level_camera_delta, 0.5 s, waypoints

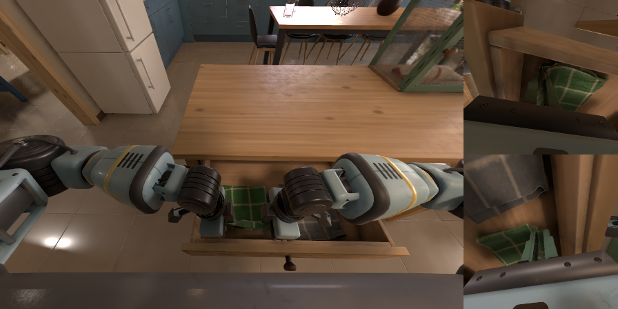R 101 475 113, -18 98 -5, -2 -6 -100, 13. L -26 476 117, 16 98 -5, 2 5 100, 12. Base. Head 0 52. Camera 1191, 0 79 62, 100 0 0

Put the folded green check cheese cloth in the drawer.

R499501498500500500499 L499500498500500500506
